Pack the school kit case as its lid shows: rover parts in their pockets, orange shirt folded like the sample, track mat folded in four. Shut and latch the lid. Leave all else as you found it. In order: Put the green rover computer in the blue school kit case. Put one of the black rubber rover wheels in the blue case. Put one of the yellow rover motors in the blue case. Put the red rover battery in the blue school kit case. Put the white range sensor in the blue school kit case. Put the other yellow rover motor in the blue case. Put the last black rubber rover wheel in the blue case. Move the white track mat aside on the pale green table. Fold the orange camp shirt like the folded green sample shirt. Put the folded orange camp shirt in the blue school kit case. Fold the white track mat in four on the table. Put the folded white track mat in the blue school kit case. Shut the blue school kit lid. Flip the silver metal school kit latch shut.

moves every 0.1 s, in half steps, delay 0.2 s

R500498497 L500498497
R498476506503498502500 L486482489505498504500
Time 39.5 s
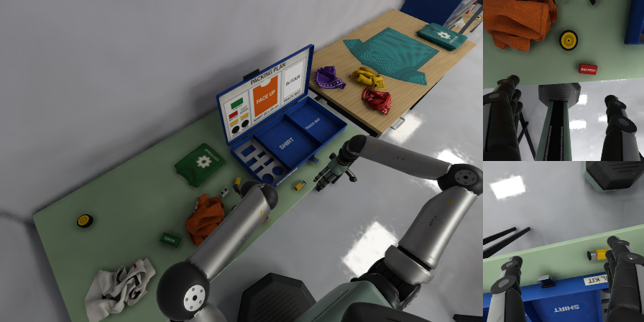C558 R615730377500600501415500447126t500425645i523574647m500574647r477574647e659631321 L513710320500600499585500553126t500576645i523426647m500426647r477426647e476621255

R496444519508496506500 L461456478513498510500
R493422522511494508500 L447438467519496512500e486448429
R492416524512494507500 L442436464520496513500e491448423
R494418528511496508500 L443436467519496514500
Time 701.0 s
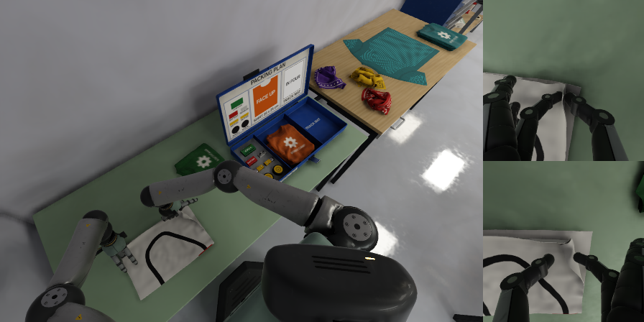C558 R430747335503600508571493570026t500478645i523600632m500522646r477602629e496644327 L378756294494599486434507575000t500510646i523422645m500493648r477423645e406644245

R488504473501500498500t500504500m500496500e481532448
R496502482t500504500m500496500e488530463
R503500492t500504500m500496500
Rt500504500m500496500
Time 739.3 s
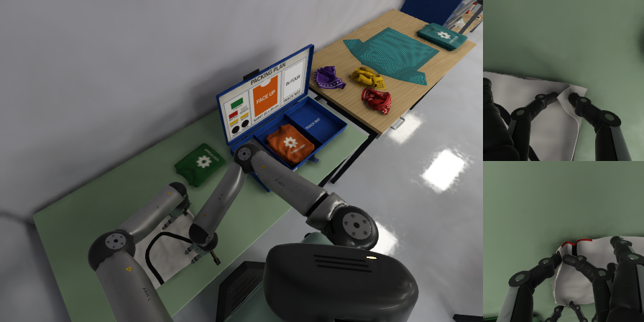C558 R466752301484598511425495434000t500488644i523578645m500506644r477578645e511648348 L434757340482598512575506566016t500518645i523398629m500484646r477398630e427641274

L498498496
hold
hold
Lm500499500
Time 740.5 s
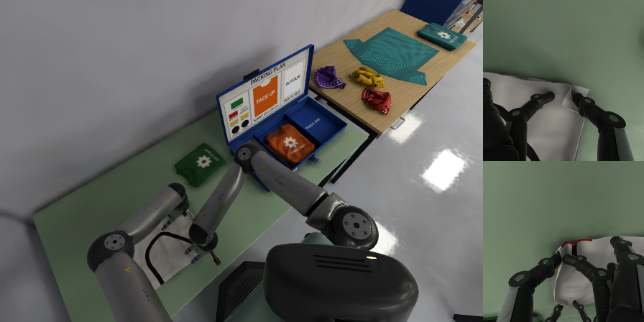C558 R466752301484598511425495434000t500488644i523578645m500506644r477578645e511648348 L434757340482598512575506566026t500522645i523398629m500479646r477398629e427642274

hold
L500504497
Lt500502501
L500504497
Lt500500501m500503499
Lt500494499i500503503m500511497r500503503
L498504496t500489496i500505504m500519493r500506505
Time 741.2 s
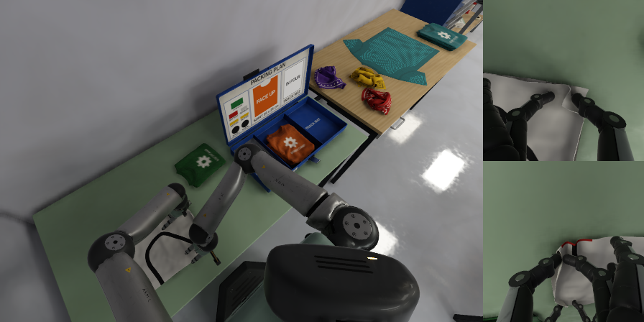C558 R466752301484598511425495434000t500488644i523578645m500506644r477578645e511648348 L434758340482598513575505566024t500521644i523398629m500479646r477398629e427642274

Lt500488496i500506505m500517494r500506505
Li500506505r500506505
L500502497t500496500i500506505m500502500r500506505
Lt500500501i500507505m500498502r500507505
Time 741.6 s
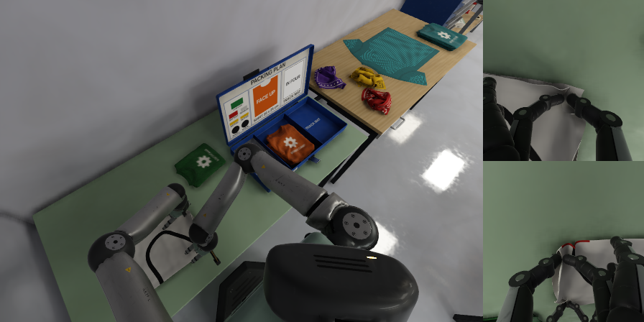C558 R466752301484598511425495434000t500488644i523578645m500506644r477578645e511648348 L433758339482598512575506566000t500512641i523403634m500496641r477403634e427642274

Lt500501502i500507504m500496503r500505503
L500504497t500502502i500506504m500496503r500501500
Li500503502m500496502r500500499
L500504497t500503502i500499499
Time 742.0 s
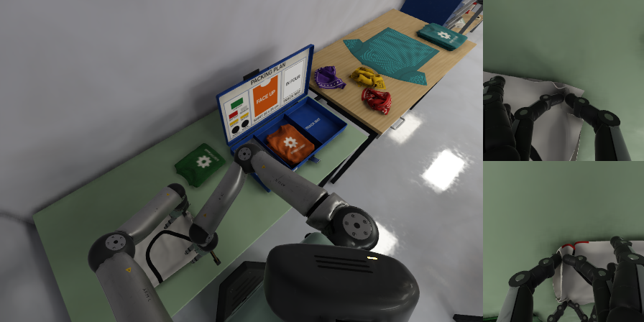C558 R466752301483598512425495434000t500488644i523578645m500506644r477578645e511648348 L433758340482598512575505566001t500511642i523412640m500492644r477410639e427642274

Li500495497m500497501r500498499
Li500494496r500496498
Lt500505502i500492495m500496501r500493496
Lt500507502i500491493m500494501r500491493
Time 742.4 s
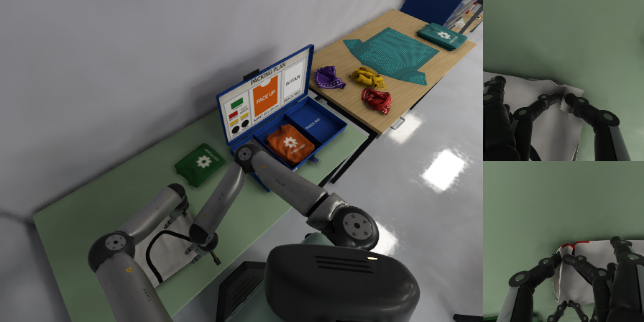C558 R466752301483598511425495434000t500488644i523578645m500506644r477578645e511648348 L433758340482598513575505566004t500511642i523408638m500490645r477408637e427642274

Li500491493r500492493
L500504497t500508503m500495502
Lt500509504m500496502
Lt500504502m500500501
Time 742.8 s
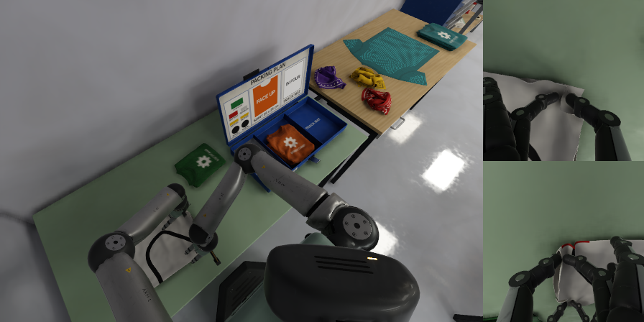C558 R466752301484598511425495434000t500488644i523578645m500506644r477578645e511648348 L433758339482598512575506566010t500513642i523400631m500485646r477399630e427642274

Lt500500501i500500499m500506498r500502502
L500504497t500496499i500504503m500511496r500506505
Lt500498500i500507506m500507497r500506505
Lt500495499i500505504m500508497r500506505
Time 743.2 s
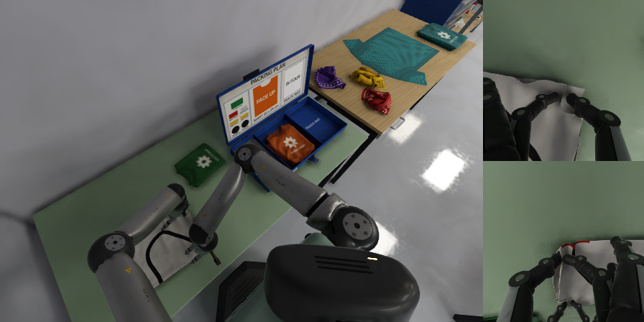C558 R466752301484598511425495434000t500488644i523578645m500506644r477578645e511648348 L433758339482598513575505566005t500512643i523402633m500490645r477400631e426642274

Li500504503m500504499r500506505
L499504494t500493498m500509496r500507505
Lt500493498i500503502m500510496r500507504
Lt500489495m500516492r500507504
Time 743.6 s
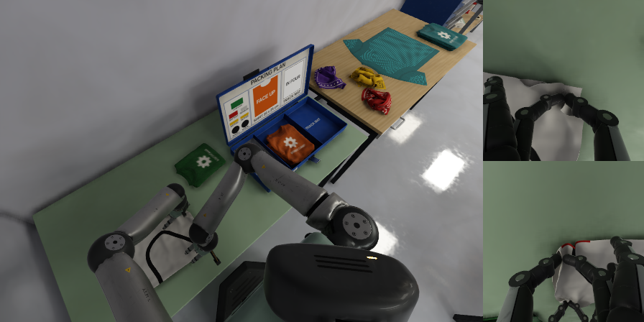C558 R466752301484598511425495434000t500488644i523578645m500506644r477578645e511648348 L433758339482598513575505566000t500509642i523408638m500494643r477407637e426642274

L499504494t500489496r500507504
Lt500488495i500502501m500516491r500507504
L498504496i500502501m500517491r500507504
Lt500487494i500503502m500518490
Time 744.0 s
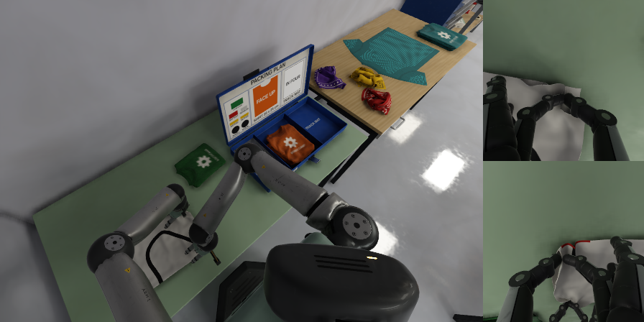C558 R466752301483598511425495434000t500488644i523578645m500506644r477578645e511648348 L433758339482598513575505566000t500508642i523411640m500497643r477416642e426642274

L496504495i500504502r500503501
Lm500519489
Lr500502500
Li500503501
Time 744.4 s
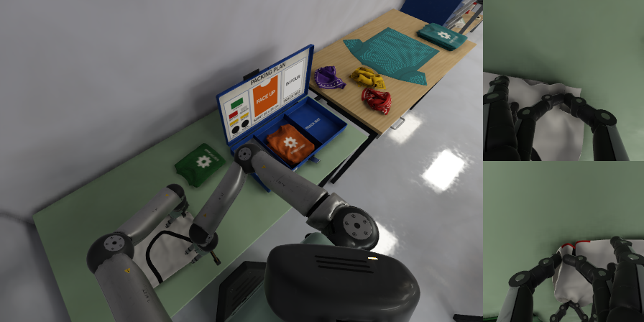C558 R466752301483598511425495434000t500488644i523578645m500506644r477578645e511648348 L433758339482598513575505566000t500508642i523416643m500496643r477422645e426642273

Li500503502
Li500504502
hold
Li500501500
Li500501500
Li500501500
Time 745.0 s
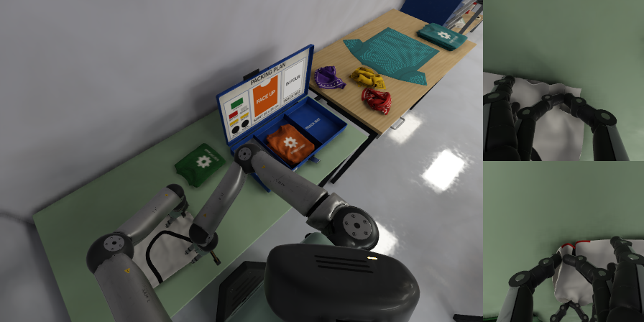C558 R466752301483598511425495434000t500488644i523578645m500506644r477578645e511648348 L433758339482598513575505566000t500508642i523422645m500496643r477423645e426642273

Li500502501
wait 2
L500496497500500500500
L498494493e494508495
L498490496t500488495m500516492e492510491
L500486497t500494498i500501500m500509497r500501501e495506496
L501484496t500496499m500506498e497498498
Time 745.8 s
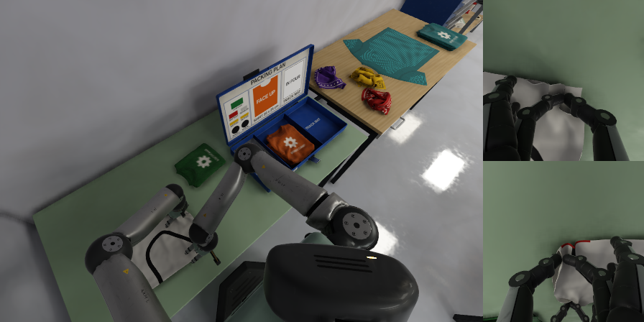C558 R466752301484598511425495434000t500488644i523578645m500506644r477578645e511648348 L432758338482598512575505566000t500508643i523423646m500496643r477423645e424643272

L502484497t500495498m500507497e497500498
L500484497t500493497i500499500m500509496r500499500e497498498
L500488497t500491496m500512494r500499500e500492500
L500492497t500500501i500474484m500498502r500474484e502496504
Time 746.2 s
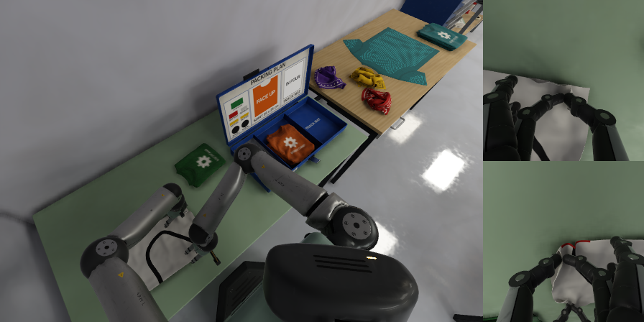C558 R466752301484598511425495434000t500488644i523578645m500506644r477578645e511648348 L432755338482598513575505566000t500509644i523424646m500495644r477423645e423642271

Lt500498501m500500502e502500501
Lt500498501m500501502
Lt500499499m500503499
R501498498 Lt500490496i500500499m500515493r500502502
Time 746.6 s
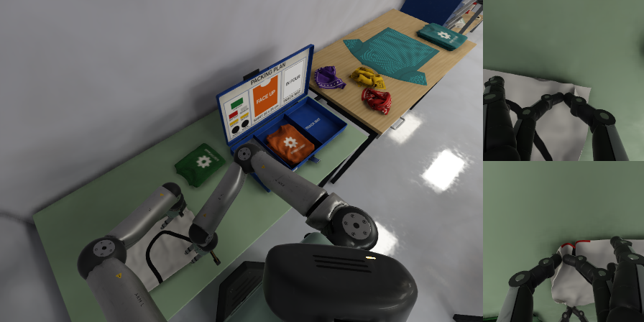C558 R466752301484598511425495434000t500488644i523578645m500506644r477578645e511648348 L431753338482598512575505566000t500509644i523404635m500493646r477404635e423641271

L498500496501500498500t500483492i500504503m500525486r500506505
L496504492t500481490i500506505m500527484
L496508492501500498500i500505504r500506505
L498508493502500497500i500504503r500506505
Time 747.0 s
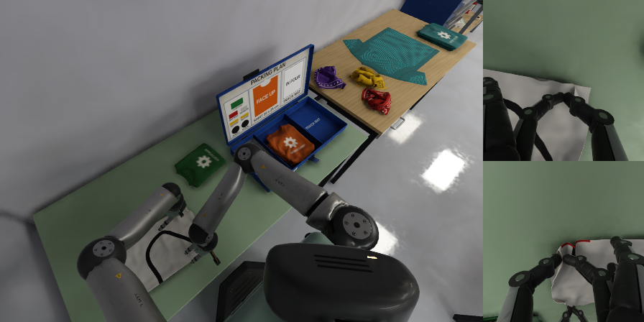C558 R466752301484598511425495434000t500488644i523578645m500506644r477578645e511648347 L431754337483598513575505566000t500507644i523405635m500495646r477402633e422641270

L496506492r500507505
L496506492504500498500i500503502
L496506492r500503502
L498506493501500498500r500504502
